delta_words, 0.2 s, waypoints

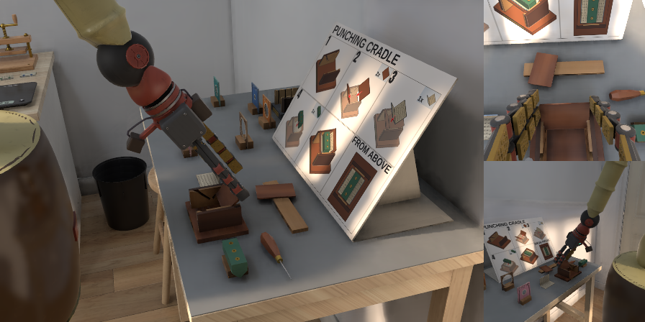R -33 431 744, 52 84 14, 27 0 -96, 72. Camera 509, -2 47 88, 100 4 0

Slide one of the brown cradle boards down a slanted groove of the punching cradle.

R left 3 down 3 near 1 close 8
